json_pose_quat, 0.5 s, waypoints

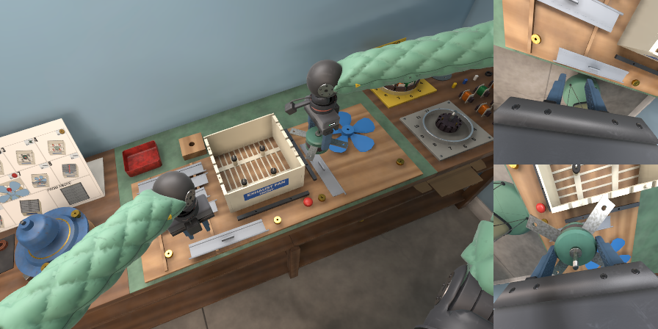R 563 -456 195, 0 0 -100, 87 -49 0, 72. L 658 -34 150, 0 -1 -100, -40 -92 0, 37. Base. Camera 290 65 879, 45 -38 -81, -75 -65 -11
{"right": {"position": [0.563, -0.456, 0.195], "rotation": [0.001, -0.863, -0.505, 0.000], "gripper": 0.072}, "left": {"position": [0.658, -0.034, 0.150], "rotation": [0.002, 0.979, -0.202, 0.002], "gripper": 0.037}, "base": [0.000, 0.000, 0.000]}

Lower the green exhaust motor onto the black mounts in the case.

{"right": {"position": [0.706, -0.349, 0.199], "rotation": [0.000, -0.863, -0.505, -0.001], "gripper": 0.062}}
